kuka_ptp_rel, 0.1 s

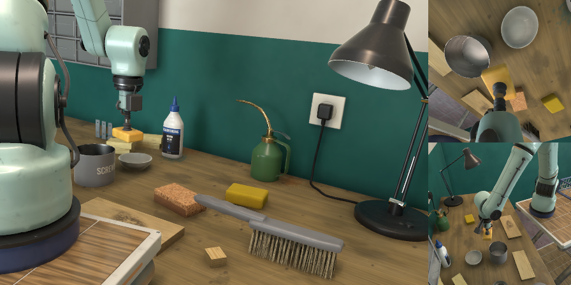R joints -34 29 -20 121 18 32 -56, 693 11 134, 0 0 -100, 85 -53 0, 0. Camera -117 -438 385, 92 26 -28, 30 -95 8

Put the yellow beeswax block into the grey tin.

PTP_REL {A1 -2.34, A2 0.07, A3 0.24, A4 0.39, A5 0.09, A6 -0.50, A7 2.42}
